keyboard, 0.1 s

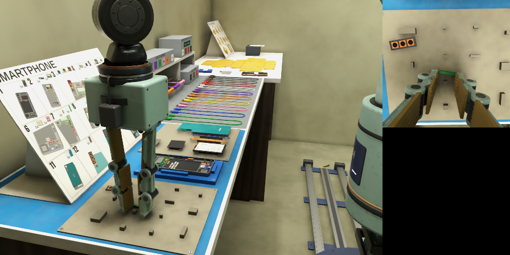R -110 351 550, 0 100 0, 91 0 -41, 29. Camera 1181, 0 35 94, 100 1 0

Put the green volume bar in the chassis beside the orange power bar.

> r2 x3
